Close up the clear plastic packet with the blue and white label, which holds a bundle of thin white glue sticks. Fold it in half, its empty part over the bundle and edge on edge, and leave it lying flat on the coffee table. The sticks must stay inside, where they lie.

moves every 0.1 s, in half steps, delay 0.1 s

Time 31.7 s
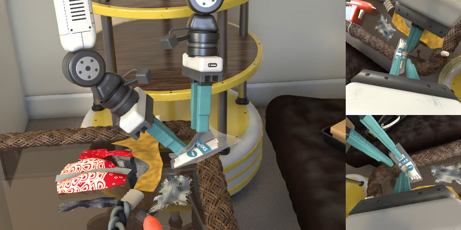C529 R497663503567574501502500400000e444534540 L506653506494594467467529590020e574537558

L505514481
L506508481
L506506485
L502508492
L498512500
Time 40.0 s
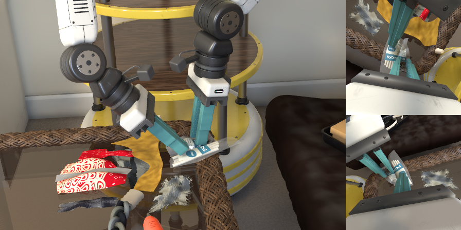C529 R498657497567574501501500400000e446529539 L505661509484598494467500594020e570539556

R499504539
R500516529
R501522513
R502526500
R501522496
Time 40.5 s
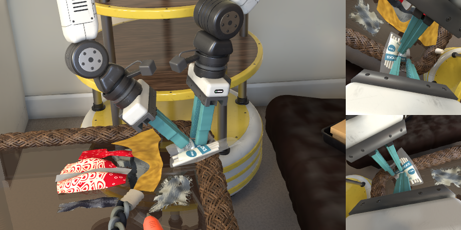C529 R499660504567574501501500400000e444529539 L505661509484598494467500594020e570539556

R491512496
R479502495
R470500495
R470500497
R476500498
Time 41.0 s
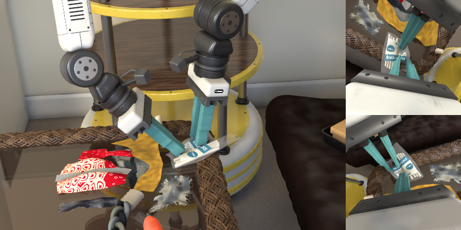C529 R495663502567574501501500400000e443534540 L505661509484598494467500594020e570539556

R480500497
R488500499
hold
hold
hold
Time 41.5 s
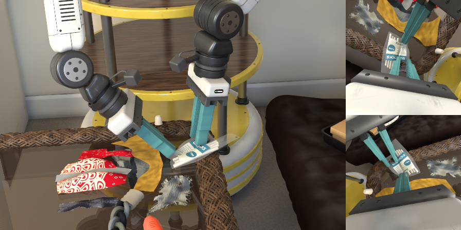C529 R491663502567574501501500400000e441534540 L505661509484598494467500594020e570539556

hold
R501488496
R505474487
R517470473
R524476467
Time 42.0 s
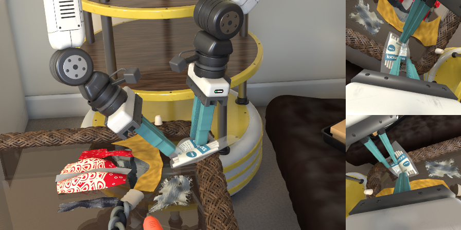C529 R492661500567574501501500400000e441532540 L505661509484598494467500594020e570539556

R527494471
R525510479
R516518491
R506516499 L500504502
R500508500 L500486498494500499500
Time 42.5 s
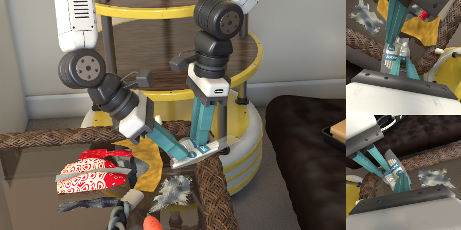C529 R498661493567574502502501400000e448537541 L505661509484598494467500594020e570539556

L500464492487500495500
L497444487479500493500e513462495
L493440488477500493500e513466497
L496460493485500494500
hold
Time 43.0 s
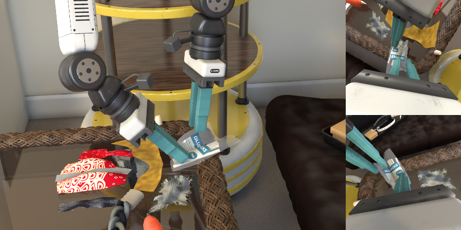C529 R498661493567574501501500400000e448537541 L505651507488597480467515593020e573531556

hold
hold
hold
hold
L501506506493494496500
